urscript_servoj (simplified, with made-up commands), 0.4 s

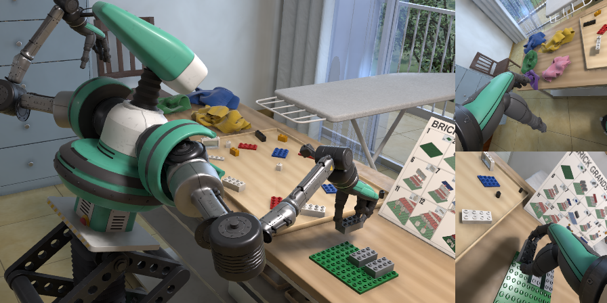R joints 124 112 -93 130 80 -68 21, 436 -418 74, 1 1 -100, 100 -3 1, 59, tips 15 10 124, 24 84 126, 6 84 125, -10 42 56, -22 42 51. L joints 115 133 -33 124 111 -109 21, 196 471 289, -2 0 -100, -90 -43 2, 96, tips 15 12 123, 21 -106 124, 4 -106 125, -13 -107 122, -28 -104 102. Torso joints 118. Base. Camera -512 -1130 719, 57 72 -39, 80 -60 5
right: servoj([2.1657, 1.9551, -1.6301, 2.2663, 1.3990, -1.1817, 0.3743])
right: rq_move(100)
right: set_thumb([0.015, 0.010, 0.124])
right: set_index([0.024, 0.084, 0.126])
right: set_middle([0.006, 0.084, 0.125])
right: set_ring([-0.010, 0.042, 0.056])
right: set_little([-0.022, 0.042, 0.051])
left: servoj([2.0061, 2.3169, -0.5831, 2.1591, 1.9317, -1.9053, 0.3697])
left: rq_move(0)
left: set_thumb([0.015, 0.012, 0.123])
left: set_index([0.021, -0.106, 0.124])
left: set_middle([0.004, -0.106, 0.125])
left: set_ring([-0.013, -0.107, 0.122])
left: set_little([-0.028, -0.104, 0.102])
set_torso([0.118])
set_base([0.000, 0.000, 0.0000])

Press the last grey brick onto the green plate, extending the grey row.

right: servoj([2.1419, 2.0615, -1.6386, 2.2750, 1.4211, -1.1463, 0.2720])
right: rq_move(139)
right: set_thumb([0.017, 0.028, 0.122])
right: set_index([0.023, 0.075, 0.125])
right: set_middle([0.006, 0.074, 0.123])
right: set_ring([-0.011, 0.042, 0.056])
right: set_little([-0.021, 0.041, 0.051])
left: servoj([2.0066, 2.3173, -0.5823, 2.1588, 1.9317, -1.9057, 0.3695])
set_base([0.000, 0.000, 0.0001])
